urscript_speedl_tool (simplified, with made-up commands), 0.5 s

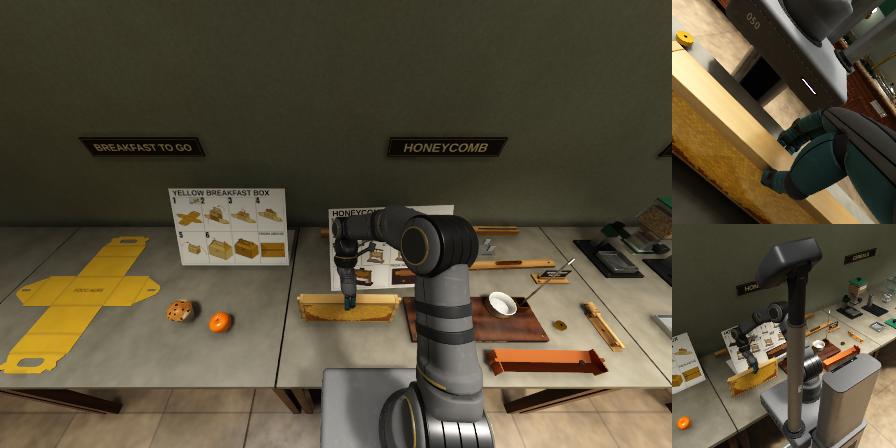R 39 652 340, 0 100 -1, -1 -1 -100, 22, tips 13 23 104, 19 57 105, 6 58 105. Base. Head 0 45. Camera 785, 0 71 71, 100 0 0

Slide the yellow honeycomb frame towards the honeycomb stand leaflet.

speedl(in_tool([0.000, -0.001, 0.009, 0.00, 0.00, 0.00]), a=5)
rq_move(230)
set_thumb([-0.004, -0.040, 0.020])
set_index([0.003, 0.022, 0.008])
set_middle([0.002, 0.020, 0.010])
set_base([0.000, 0.000, 0.000])
set_head([0.00, 0.00])
